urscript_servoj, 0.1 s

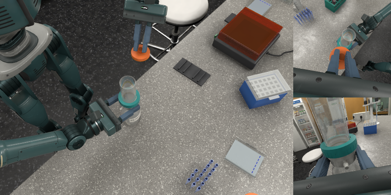R joints 73 38 -113 92 -122 -31 14, 507 -2 1023, 36 93 -3, 93 -36 -2, 56. L joints 101 48 -90 103 -68 57 -21, 494 84 1193, 21 -62 -76, -95 -30 -2, 14. Torso joints 497. Base. Camera 746 -326 1743, -24 44 -87, 86 51 2
servoj([1.2811, 0.6696, -1.9647, 1.6046, -2.1255, -0.5353, 0.2439]) # right
rq_move(126) # right
servoj([1.7675, 0.8439, -1.5751, 1.8054, -1.1930, 0.9966, -0.3594]) # left
rq_move(223) # left
set_torso([0.497])
set_base([0.000, 0.000, 0.0000])

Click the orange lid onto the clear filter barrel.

servoj([1.2799, 0.6698, -1.9656, 1.6043, -2.1272, -0.5318, 0.2383]) # right
rq_move(147) # right
servoj([1.7606, 0.7695, -1.5669, 1.7908, -1.2018, 0.9798, -0.3323]) # left
rq_move(255) # left
